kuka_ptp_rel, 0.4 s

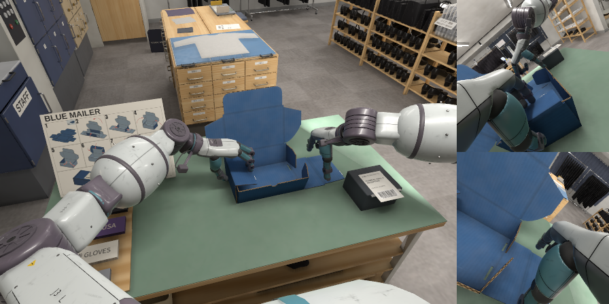R joints 87 51 -81 110 36 -67 68, 743 -184 885, 4 0 -100, 100 -2 4, 87, tips 24 -16 151, 22 128 153, 9 54 93. L joints 84 44 -73 83 123 -54 -75, 751 103 893, 6 -34 -94, -1 94 -34, 68, tips 22 -14 153, 30 -102 154, 6 -102 154. Torso joints 482. Base. Camera 89 253 1535, 76 -14 -64, -21 -98 -3

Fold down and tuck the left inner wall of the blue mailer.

R: PTP_REL {A1 1.80, A2 -3.65, A3 0.63, A4 4.19, A5 -2.19, A6 -7.92, A7 5.61}
R: GRIP(85.0)
R: SET_thumb({thumb_x -1.1, thumb_y 0.9, thumb_z 0.3})
L: PTP_REL {A1 -0.07, A2 -0.03, A3 0.00, A4 -0.08, A5 0.03, A6 -0.01, A7 -0.08}
L: GRIP(67.6)
L: SET_index({index_x 0.0, index_y 0.0, index_z 1.0})
L: SET_middle({middle_x 0.0, middle_y -0.2, middle_z 1.0})
